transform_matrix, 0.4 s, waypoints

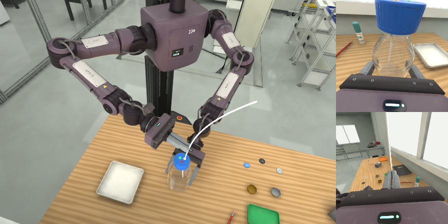R 611 -289 252, 88 46 -12, 47 -88 0, 2. L 615 -300 59, 47 -77 -42, -85 -52 0, 84. Camera 870 -522 787, -57 35 -74, 49 87 4
right matrix: 0.102 0.468 0.878 0.611 0.054 -0.884 0.465 -0.289 0.993 0.000 -0.115 0.252; gripper: 0.002
left matrix: 0.217 -0.853 0.475 0.615 -0.363 -0.522 -0.772 -0.300 0.906 -0.005 -0.423 0.059; gripper: 0.084

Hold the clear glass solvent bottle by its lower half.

right matrix: 0.059 0.468 0.882 0.608 0.033 -0.884 0.467 -0.291 0.998 0.001 -0.068 0.215; gripper: 0.004
left matrix: 0.216 -0.853 0.476 0.615 -0.364 -0.522 -0.771 -0.300 0.906 -0.007 -0.423 0.058; gripper: 0.060
